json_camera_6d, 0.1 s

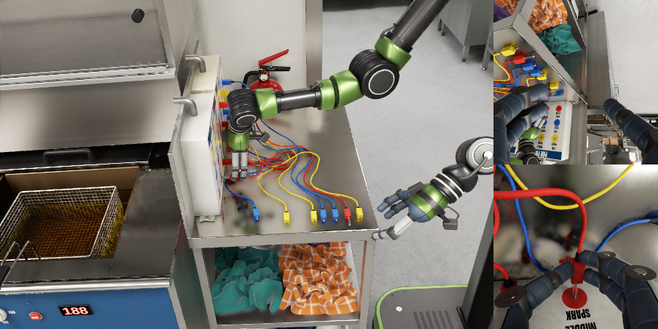R -27 26 1354, -3 90 44, 14 44 -89, 6, tips 0 -10 144, 12 13 146, -12 14 147. L 291 123 1022, -55 44 71, -43 57 -70, 60, tips 0 39 145, 12 -38 147, -12 -38 147. Base. Camera 878, -9 -80 -60
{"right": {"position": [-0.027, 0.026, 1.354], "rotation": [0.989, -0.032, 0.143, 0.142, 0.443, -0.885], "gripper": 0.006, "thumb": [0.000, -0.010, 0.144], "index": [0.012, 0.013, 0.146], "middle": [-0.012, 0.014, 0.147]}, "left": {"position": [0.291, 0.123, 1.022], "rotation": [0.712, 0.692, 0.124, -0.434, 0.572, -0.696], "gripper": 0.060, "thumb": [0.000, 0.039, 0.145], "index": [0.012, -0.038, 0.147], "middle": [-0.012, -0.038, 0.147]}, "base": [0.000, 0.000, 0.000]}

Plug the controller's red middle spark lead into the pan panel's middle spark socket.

{"right": {"position": [-0.040, 0.027, 1.354], "rotation": [0.988, -0.022, 0.153, 0.147, 0.449, -0.881], "gripper": 0.000, "thumb": [0.000, 0.007, 0.136], "index": [0.012, -0.001, 0.140], "middle": [-0.012, -0.002, 0.140]}, "left": {"position": [0.291, 0.123, 1.022], "rotation": [0.711, 0.693, 0.123, -0.434, 0.570, -0.697], "gripper": 0.060, "thumb": [0.000, 0.040, 0.146], "index": [0.012, -0.038, 0.147], "middle": [-0.012, -0.039, 0.147]}, "base": [0.000, 0.000, 0.000]}
